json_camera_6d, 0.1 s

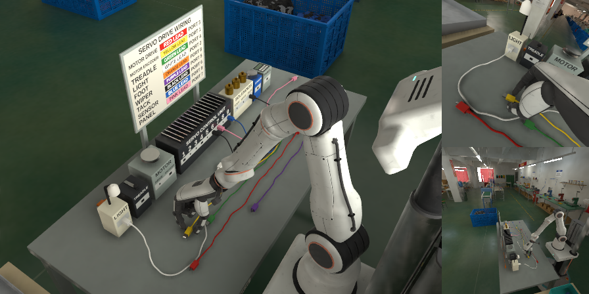R -101 261 1304, -8 88 47, -92 -25 32, 11, tips 22 44 177, 22 91 178, 9 61 105, -14 57 94, -30 56 84. Base. Camera 1095, -1 -74 -67
{"arm": {"position": [-0.101, 0.261, 1.304], "rotation": [-0.396, 0.403, -0.825, -0.915, -0.248, 0.318], "gripper": 0.011, "thumb": [0.022, 0.044, 0.177], "index": [0.022, 0.091, 0.178], "middle": [0.009, 0.061, 0.105], "ring": [-0.014, 0.057, 0.094], "little": [-0.030, 0.056, 0.084]}, "base": [0.000, 0.000, 0.000]}

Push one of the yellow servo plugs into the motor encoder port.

{"arm": {"position": [-0.101, 0.264, 1.306], "rotation": [-0.396, 0.403, -0.825, -0.915, -0.250, 0.316], "gripper": 0.006, "thumb": [0.021, 0.048, 0.177], "index": [0.022, 0.086, 0.178], "middle": [0.009, 0.061, 0.105], "ring": [-0.014, 0.057, 0.093], "little": [-0.030, 0.056, 0.083]}, "base": [0.000, 0.000, 0.000]}
